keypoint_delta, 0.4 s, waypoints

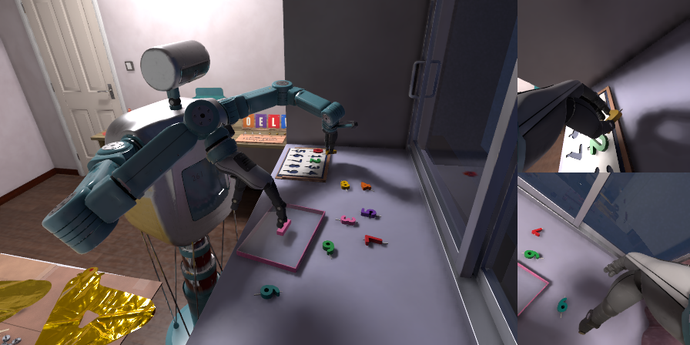R -28 376 544, 0 100 0, 86 0 -51, 96, tips 15 -12 123, 21 106 124, 4 106 125. L 277 557 1247, 1 100 0, -3 0 -100, 11, tips 16 -34 124, 21 -60 125, 4 -60 125. Base. Camera 622, -3 46 89, 100 7 0

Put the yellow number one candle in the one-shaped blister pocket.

R500500500500500500500500500 L456510545494500512503500488t501490497i500506498m500504499 B500500500
